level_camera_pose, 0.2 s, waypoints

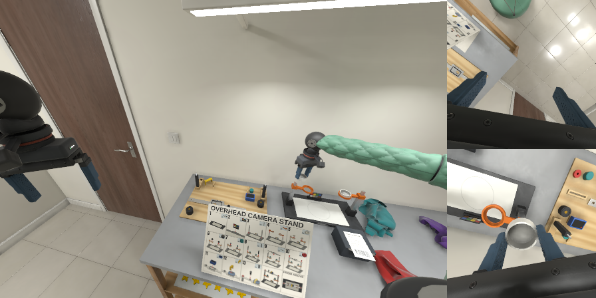R 423 525 623, -4 100 0, -95 -4 -29, 49. L -371 259 255, 0 100 0, -96 0 -29, 110. Base. Camera 797, 0 50 87, 100 0 0
R606631406496600500405496471049 L407565314500600500404500471110 B500500500

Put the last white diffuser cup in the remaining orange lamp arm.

R614633406496600501404497471039
